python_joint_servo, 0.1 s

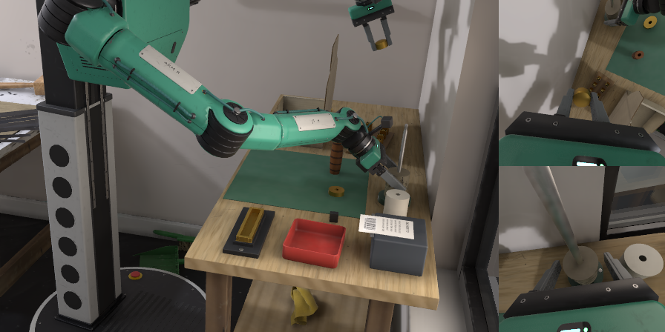R joints 58 -3 -81 59 11 -55 -111, 757 136 63, 75 15 -64, 20 -98 0, 85. L joints 113 60 -108 107 79 -78 157, 633 363 354, 39 12 -91, -87 -29 -41, 33. Torso joints 713. Base. Camera 868 -1295 716, -31 85 -42, 93 36 4
right.servo_j([1.005, -0.048, -1.415, 1.031, 0.183, -0.953, -1.939])
right.gripper.move(0.085)
left.servo_j([1.965, 1.043, -1.877, 1.875, 1.378, -1.365, 2.733])
left.gripper.move(0.033)
torso.move(0.713)
base.move(0.000, 0.000, 0.000)

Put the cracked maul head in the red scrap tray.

right.servo_j([1.005, -0.049, -1.415, 1.029, 0.185, -0.953, -1.941])
right.gripper.move(0.045)
left.gripper.move(0.024)
